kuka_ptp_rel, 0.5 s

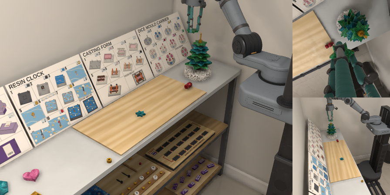R joints 0 25 43 49 -34 107 -75, 626 -198 318, 0 0 -100, 26 -97 0, 41. Torso joints 902. Base. Camera -416 1493 1075, 54 -66 -52, -78 -63 1

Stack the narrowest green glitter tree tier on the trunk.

PTP_REL {A1 10.94, A2 -6.26, A3 6.37, A4 -8.83, A5 -1.82, A6 3.45, A7 -6.39}
GRIP(35.2)
SET_base({forward 0.0, left -0.3, turn_left 0.01})
